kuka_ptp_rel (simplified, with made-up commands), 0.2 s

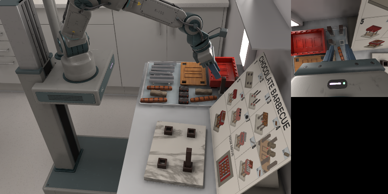R joints -123 -40 -120 101 -54 35 28, 655 -131 1022, 50 -1 -87, -1 -100 1, 34. Torso joints 523. Base. Camera 521 -1031 1637, -12 76 -63, 99 12 -5

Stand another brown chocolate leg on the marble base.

PTP_REL {A1 -4.28, A2 0.28, A3 -2.88, A4 -0.10, A5 -0.01, A6 -1.42, A7 2.44}
